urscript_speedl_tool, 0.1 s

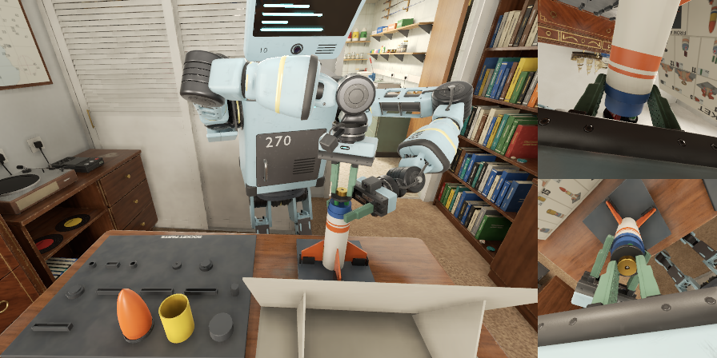R 163 276 492, 1 100 0, -88 1 47, 24. L 164 334 492, -90 17 -40, 40 0 -91, 55. Base. Camera 521, -1 45 89, 100 2 0

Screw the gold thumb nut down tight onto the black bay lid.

speedl(in_tool([-0.003, 0.003, 0.000, -0.01, 0.04, 2.23]), a=5) # right
rq_move(206) # right
speedl(in_tool([0.000, 0.000, 0.000, 0.00, 0.00, 0.00]), a=5) # left
rq_move(141) # left
set_base([0.000, 0.000, 0.00])
